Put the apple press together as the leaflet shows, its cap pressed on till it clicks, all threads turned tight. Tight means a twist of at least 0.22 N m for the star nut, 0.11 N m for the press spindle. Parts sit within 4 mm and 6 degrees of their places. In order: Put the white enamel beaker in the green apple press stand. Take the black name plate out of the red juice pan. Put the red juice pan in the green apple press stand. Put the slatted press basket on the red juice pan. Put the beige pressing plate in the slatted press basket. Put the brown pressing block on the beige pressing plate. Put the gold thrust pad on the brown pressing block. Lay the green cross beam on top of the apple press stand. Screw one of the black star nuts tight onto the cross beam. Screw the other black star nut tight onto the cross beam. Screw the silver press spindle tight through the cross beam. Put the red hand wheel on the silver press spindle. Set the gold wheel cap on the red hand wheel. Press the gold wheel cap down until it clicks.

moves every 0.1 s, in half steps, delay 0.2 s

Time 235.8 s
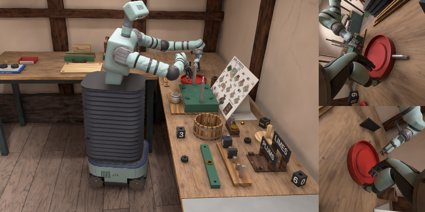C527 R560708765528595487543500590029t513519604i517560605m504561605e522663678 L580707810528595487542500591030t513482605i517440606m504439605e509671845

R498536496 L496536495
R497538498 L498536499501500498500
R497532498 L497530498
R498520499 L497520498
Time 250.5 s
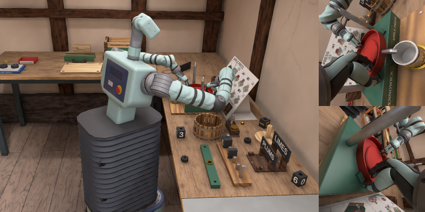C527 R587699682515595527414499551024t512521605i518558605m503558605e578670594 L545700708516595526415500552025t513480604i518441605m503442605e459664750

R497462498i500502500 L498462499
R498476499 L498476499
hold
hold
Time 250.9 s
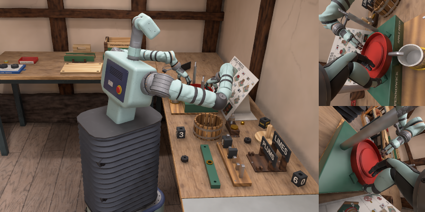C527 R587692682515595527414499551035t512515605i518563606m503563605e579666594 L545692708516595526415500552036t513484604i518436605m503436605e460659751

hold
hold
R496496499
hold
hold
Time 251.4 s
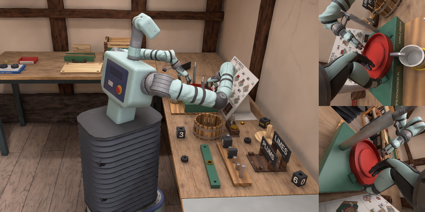C527 R587692682515595527414499551036t512515605i518563606m503563605e579666594 L545692708516595526415500552036t513485604i518436605m503436605e460659751

hold
R497490498501500498500 L497490498
R497474498e493476502 L497474498501500498500e498470496
R497456498e486454505 L497456498e493444492
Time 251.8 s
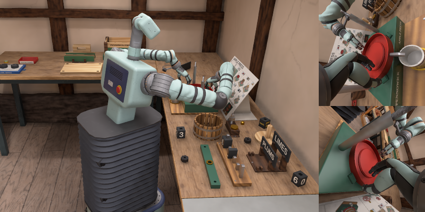C527 R587692682515595527414499551036t512515605i518563606m503563605e579666594 L545692708516595526415500552036t513485604i518436605m503436605e460659751

R495444496e484444508 L495446496e493432490
R495448496e484450511 L495450496e494438491
R499456502e483456512 L500454500e497444490
R502468501e483462512 L502466501e496454489
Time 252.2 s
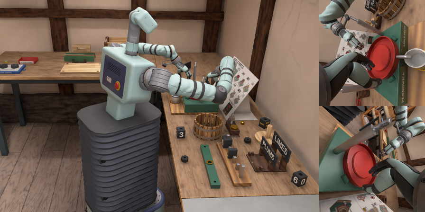C527 R586682682516595528414499551036t512515605i518563606m503563605e578658594 L545682707517595527415500552036t513485604i518436605m503436605e458649750

R500484500e482472511 L501482498e496466489
R498496499e488490509 L500496500499500502500
R498500499
hold
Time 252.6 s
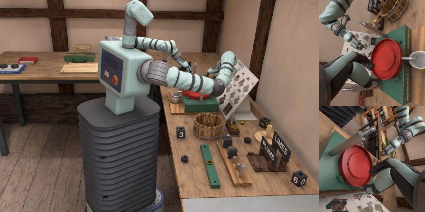C527 R586676682515595528414499551036t512515605i518563606m503563605e573649596 L545677708516595526415500552036t513485604i518436605m503436605e457637748

hold
hold
R496494479500502500500 L500494480498502499500
R497496458 L504494458496502499500
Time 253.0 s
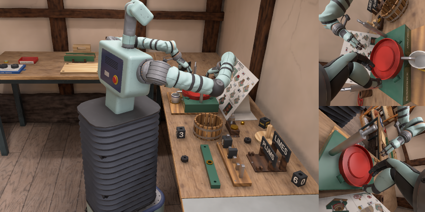C527 R587677683515595528414499551036t512515605i518563606m503563605e573649596 L545677708516595526415500552036t513485604i518436605m503436605e457637748

R499496434500504500500 L509496434491504498500
R500498416 L512498417490506497500
R500498406499504502500 L512498407490506497500
R500498403499506502500 L513498402488506499500
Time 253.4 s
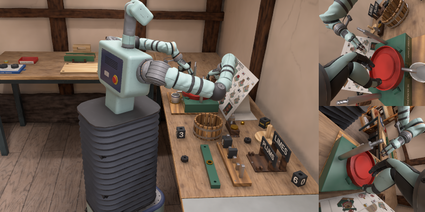C527 R587677669516595527415499553036t512515605i518563606m503563605e574651582 L547677695517596520416504555036t513485604i518436605m503436605e464640745

R499498404500506500500 L514498404487506498500
R499500404498504499500 L513498405487506498500
R499500404497504500500 L512498404487506498500
R499498407499504502500 L513498405486506499500
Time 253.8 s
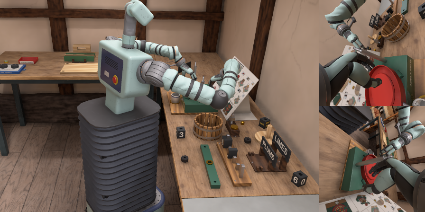C527 R587677651518595527418500557036t512515605i518563606m503563605e573651566 L551677675519597512418509557036t513485604i518436605m503436605e473643739

R500498406499504502500 L513498405486506499500
R499500404499506502500 L513500405487506498500
R499504404499506502500 L512504407487508498500
R499508404498504499500 L512508407487506498500
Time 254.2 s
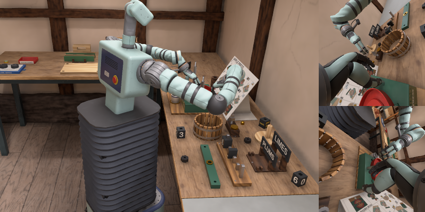C527 R588678627519595525420500560036t512515605i518563606m503563605e565646542 L555678651520598500421516560036t513485604i518436605m503436605e487649726

R500516406498504499500 L511514408487506498500
R498524409499506502500 L511522411487506498500
R498536419 L511536421488504499500
R498546432498504499500 L509546434491504498500
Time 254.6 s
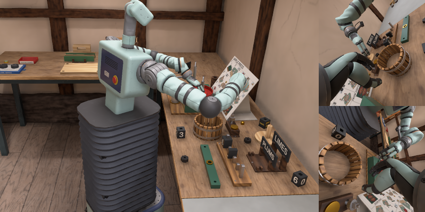C527 R588681608520595524422500563036t512515605i518563606m503563605e557642530 L558681632520597490424522562036t513485604i518436605m503436605e493653715

R499546457 L504546461494504498500
R499538482 L499540484496502499500
R496522495 L500522497
hold
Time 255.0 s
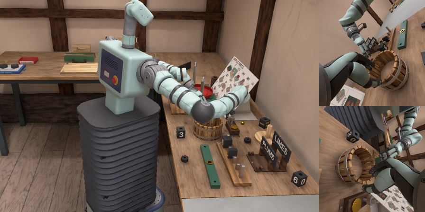C527 R588692596520595524424500565036t512515605i518563606m503563605e548644522 L560692619520597484426525563036t513485604i518436605m503436605e494662704

hold
L496496499
hold
hold
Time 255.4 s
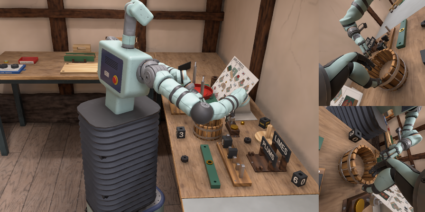C527 R588693595520595523424500565036t512515605i518563606m503563605e548645521 L560693619520597484426526562036t513485604i518436605m503436605e494663703

R498496503 L496496502
hold
hold
L496498502
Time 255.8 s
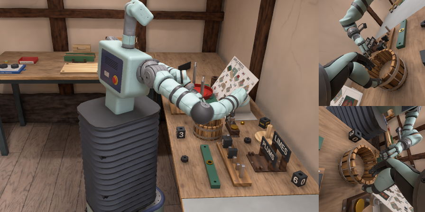C527 R588693596520595523424500565036t512515605i518563606m503563605e548645522 L560693619520597484426526562036t513485604i518436605m503436605e494663703

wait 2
R494510495 L495510496
R490526490502500501500 L494526491
R490538493 L493540492
R494544495 L495544496
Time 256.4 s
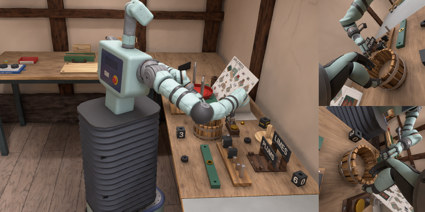C527 R588694595520595523424501565036t512515605i518563606m503563605e547646521 L559694619520597484426526562036t513485604i518436605m503436605e494664703

R496538499 L496538499
R497526500 L497528500
R497512500 L497514500
hold
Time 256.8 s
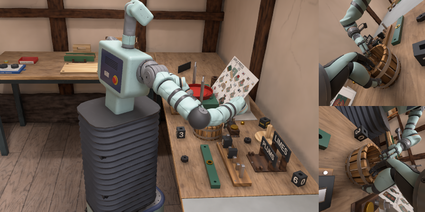C527 R587704594520595524424499565036t512515605i518563606m503563605e545652522 L559704618520597484426526562036t513485604i518436605m503436605e491669701

hold
hold
Rt500506500i500494500m500495500 Lt500495500i500503500m500505500
hold
Rt500506500i500494500m500495500 Li500503500
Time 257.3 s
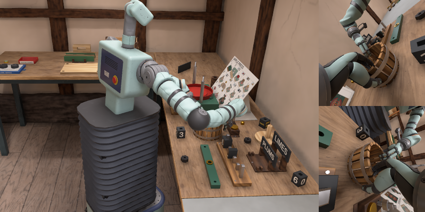C527 R587706594520595524424499565034t512516605i518562606m503562605e545653522 L559706618520597484426526562034t513484604i518437605m503437605e491670701

Rt500505500i500494500m500495500 Lt500497500i500503500m500505500
Rt500504500i500494500m500495500 Lt500497500m500505500
Rt500504500i500494500m500495500 Lt500497500i500503500m500505500
Rt500504500i500494500m500494500 Lt500497500i500503501m500505500
